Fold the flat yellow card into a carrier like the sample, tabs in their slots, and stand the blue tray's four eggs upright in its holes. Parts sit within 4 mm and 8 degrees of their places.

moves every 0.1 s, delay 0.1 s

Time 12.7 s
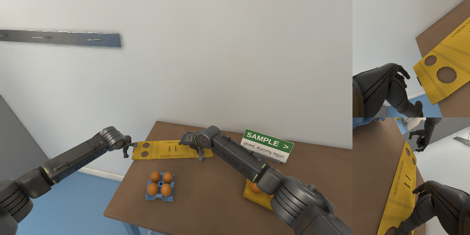C536 R515632379516590541409497542061t513489603i513589604m505537562r491533555l482533550e573589293 L442634374500600501508501400038t513495596i513426597m505463562r492466555l482467550e401586287

R499505502 L504502503502500501500
R499509502 L506504503502499501500
R500511501 L505506501503498501500
R500512499 L506506500503496500500
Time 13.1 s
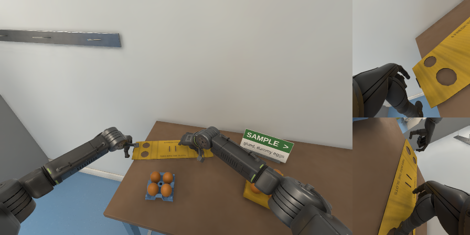C536 R514634380516590540410497543061t513489603i513589604m505537562r491533555l482533550e572590293 L444635375499600503509503400038t513495596i513426597m505463562r492466555l482467550e402586288

R501512498 L506505499504494500500
R501510498 L507502499503493500500
R501511499 L507501499502492500500
L506500500501492500500
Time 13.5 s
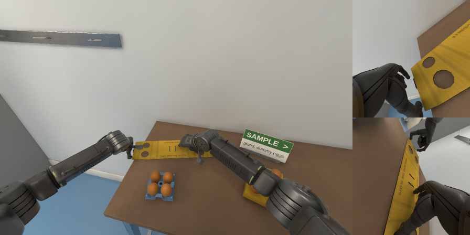C536 R514637380516590541410497543062t510489603i511589604m505537562r491533555l482533550e571591293 L445637376499600506514506401038t513495596i513426597m505463562r492466555l482467550e404589289

R502510500t504501501 L505501501500493500500
Rt506502501i504500500
Lt504501500
Rt507503502i505500501 Lt506501500
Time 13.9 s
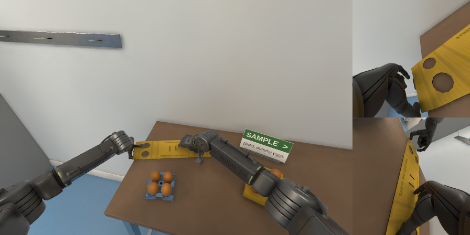C535 R514637381516590541410496542063t509488602i510589603m505537562r491533555l482533550e570591294 L446637376499600507522507403038t508495596i513426597m505463562r492466555l482467550e406590290

R503509500499500499500t508503502i506499501 L503500501
Lt508501500
Rt509504502i507499501
R502510499t509504502 L504499501499500500500t509501500
R502512499t509505502 L504498501497501500500t510501500
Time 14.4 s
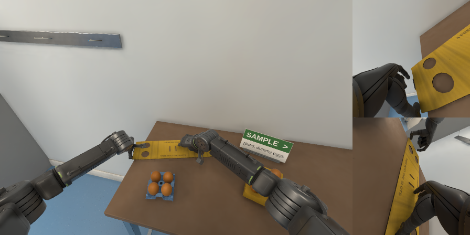C535 R514637381516589542410496543063t510488602i511590603m505537562r491533555l482533550e571591294 L446637376499600507522507403038t508495596i513426597m505463562r492466555l482467550e406590290

R502514499t510505502i507498501 L505496501495503499500t511500500
R502515499 L505495501492504498500t512500500
R502516499t511506502i508497501 L505494502491505498500
Rt512506502i508495502 L506494503490506498500t512501500
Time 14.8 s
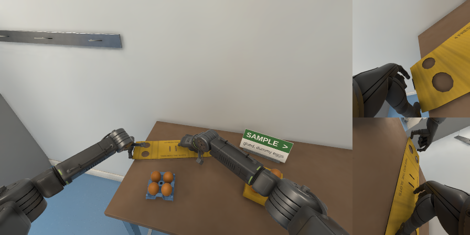C535 R514637381516589542410496543063t510488602i511590603m505537562r491533555l482533550e571591294 L447636376499600502519502402038t509495596i513426597m505463562r492466555l482467550e407589292

Rt513507502i509494503 L506495503492509499500t513501499
Ri509492504 L506496502495513499500
Rt514508503i509490504 L505497502498518500500
Rt514509503i509488504 L504497502501521500500
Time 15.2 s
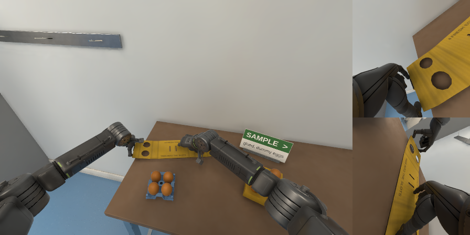C535 R514637381516589542410496543063t510487602i511589603m505537562r491533555l482533550e570591294 L447635376500600493509493401038t511495596i513426597m505463562r492466555l482467550e408587294

R503516499t514509503i509488504 L505495502503519499500t510501500
Rt515510503i509487504 L508493501503512499500
Ri510487503 L512493501t506500500
Rt516511503i510487503 L516493501t502500500
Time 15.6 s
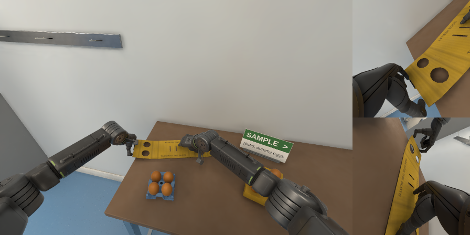C535 R515637381516589543410496542063t510487602i511588604m505537562r491533555l482533550e571591294 L447633377499600495490495401039t520496595i511426597m505463562r492466555l482467550e405586293

Rt516512503 L519495501t501500500i502499500
L522497501t499500501
Rt516514504i510488504 L523501501t499500501i503500500
Rt517515504 L522505501t496500500i503500500e507501504
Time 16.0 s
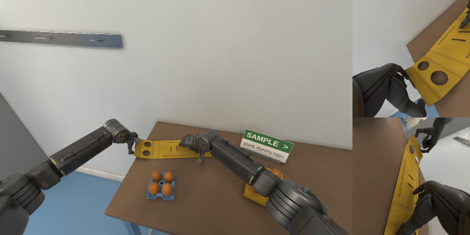C535 R515637382515589543409495542063t511486602i511586604m505537562r491533555l482533550e572591294 L450631377499600496490495401039t520496596i511426596m505463562r492466555l482467550e407585294

Ri511488504 L518508500t494500500
Rt516514503i510487503 L519511498
L519513495500501500500i502501501
Rt517515503i510487503 L517512492t498500500
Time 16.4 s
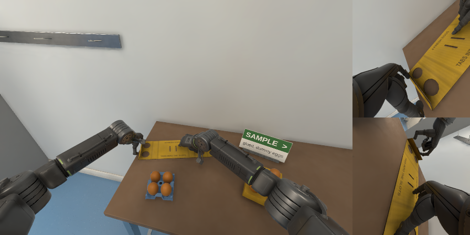C535 R514637382516589542410496543062t512488603i513588604m505537562r491533555l482533550e570591294 L455632377499600496489496401039t514496596i513425596m505463562r492466555l482467550e408586295

L512509492
L507506494i501502501
Rt516516503 L500501496i501502501
L493494497
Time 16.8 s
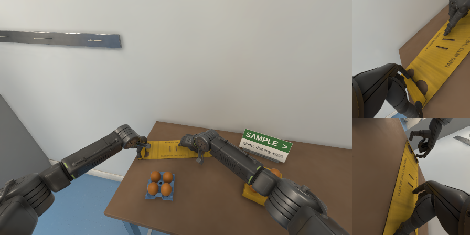C535 R514637382516589542410496543062t512488603i513588604m505537562r491533555l482533550e570591294 L460635374499600496488496401039t513496596i514425597m505463562r492466555l482467550e409588295

Rt516517504 L486491496500499500500i500502500
L480493496501498500500i500502500
Rt516517504 L480500495502496500500
Rt516517504i509486504 L481508495503496500500i499501500
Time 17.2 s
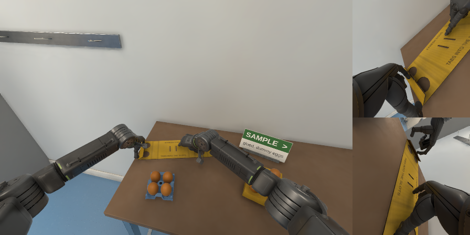C535 R514637382516589542410496543062t512488603i513588604m505537562r491533555l482533550e570591294 L456633373499600497489497401038t512496596i514427597m505463562r492466555l482467550e406587293

Rt516517504 L486510496503496499500
Rt515518504 L491508498i499499500
hold
Rt516517503
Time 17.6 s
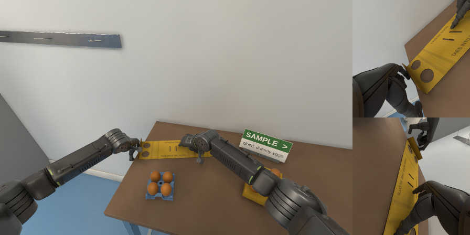C535 R514637382516589542410496543062t512489603i513589604m505537562r491533555l482533550e570591294 L451635371500600500493500400038t512496596i513427597m505463562r492466555l482467550e402588289

hold
Ri509487503
Rt516518503
L501501501
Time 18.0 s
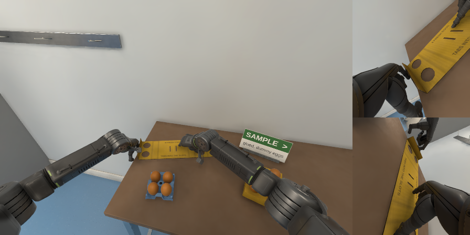C535 R514637382516589542410496543062t512488603i513588604m505537562r491533555l482533550e570591294 L451635371500600500494500400038t512496596i513426597m505463562r492466555l482467550e402588289

Rt516519503 L501502502
L501503503
Rt516519504
Ri508486504
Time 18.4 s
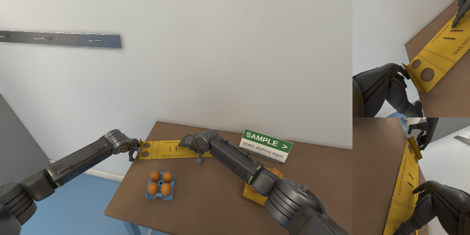C535 R514637382516589542410496543062t512488603i513589604m505537562r491533555l482533550e570591294 L451636371500600500494500400038t512496596i513426597m505463562r492466555l482467550e402588289

Li500499499
Rt517519504
hold
Rt517519504
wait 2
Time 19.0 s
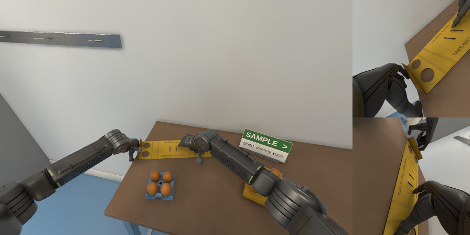C535 R514637382516589542410496543061t512489603i513589604m505537562r491533555l482533550e570591294 L451636371500600500494500400039t512496596i513426596m505463562r492466555l482467550e402588289

hold
Rt517518503
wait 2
Ri508487503 Li500500501
L500499501498502501500
